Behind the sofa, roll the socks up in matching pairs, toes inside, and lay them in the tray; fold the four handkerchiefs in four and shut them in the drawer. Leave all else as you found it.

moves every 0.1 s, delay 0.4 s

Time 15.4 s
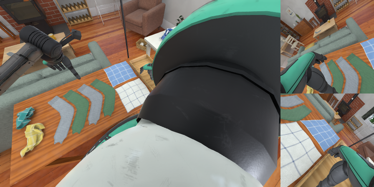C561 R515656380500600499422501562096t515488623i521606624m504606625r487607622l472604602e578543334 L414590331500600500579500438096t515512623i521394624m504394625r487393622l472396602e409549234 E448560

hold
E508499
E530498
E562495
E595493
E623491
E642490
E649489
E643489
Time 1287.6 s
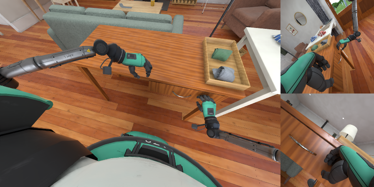C561 R594653318503564577502423564023t515527624i521566625m504565625r487566622l472568609e616569228 L501596328526597502404526491032t515477624i521430626m504430625r488429622l472427609e392550287 E515554

R494498472t500482500i500517500m500516499r500513500l501515500 L496502492t500515500i500486500m500485500r500486500
R494497473499499500500i500513500r500514500 L496502492r500491500
R495497473498499500500t500492500r500511500l500506500 L496503493l500497499
R496495474498500500500m500501500 L496503494
R496495474498500500500l499503499 L496503493500500501500
R497493474498500500500 L496503492
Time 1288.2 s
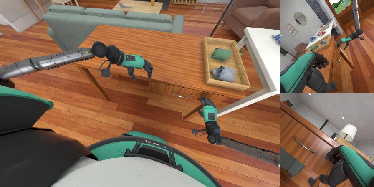C561 R592652309503565576503424564056t515512624i521582625m504585625r487579622l473583609e618567223 L499596326526597502404526491061t515491624i521415626m504415626r488414622l472411609e390549286 E515554

R498492473498500501500e506486489 L496503493
R499491473498500501500 L496503493
R500490474498500500500 L496503493499500501500
R500493479498500500500 L497502494
R500496490
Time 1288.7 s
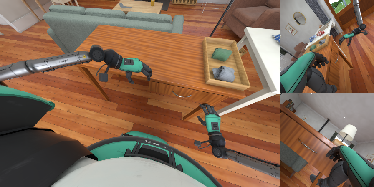C561 R590650295503567574502426567070t515504624i521589625m504589625r487589622l473589609e621562216 L497598322525597503404525491070t515496624i521411626m504410625r488410622l472409609e388548283 E515554

L500500499
hold
hold
hold
hold
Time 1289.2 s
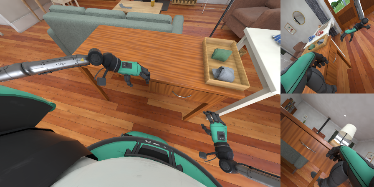C561 R590646284502570572503428570070t515504624i521589625m504589625r487589622l473589609e623556210 L496599319524597502403524491070t515496624i521411626m504410625r488410622l472409609e387547282 E515554

hold
hold
hold
hold
hold
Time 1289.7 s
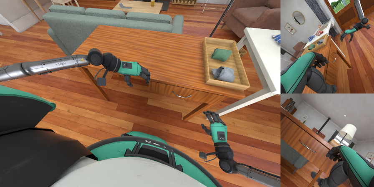C561 R590646284502570572503428570070t515504624i521589625m504589625r487589622l473589609e623556210 L496600319524597502403524491070t515496624i521411626m504410625r488410622l472409609e386547281 E515554

hold
hold
hold
hold
hold
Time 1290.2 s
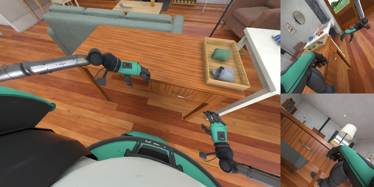C561 R590646284502570572503428570070t515504624i521589625m504589625r487589622l473589609e623556210 L496600319524597502403524491070t515496624i521411626m504410625r488410622l472409609e387547281 E515554

done
